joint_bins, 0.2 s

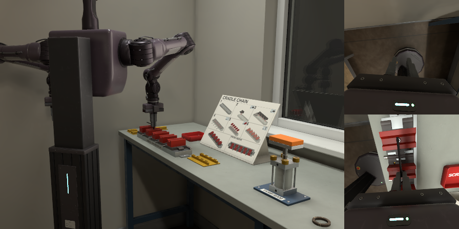R joints 102 24 -128 97 -56 7 -64, 475 -126 99, 1 0 -100, 70 -71 1, 4. L joints 80 97 -96 132 -77 -10 -22, 285 370 141, -1 0 -100, 57 -82 0, 26. Torso joints 792. Base. Camera -1213 -740 471, 94 28 -17, 29 -96 0

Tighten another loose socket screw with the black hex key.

129 128 128 129 128 128 47 1 128 128 128 128 127 128 128 59 127 128 128 128
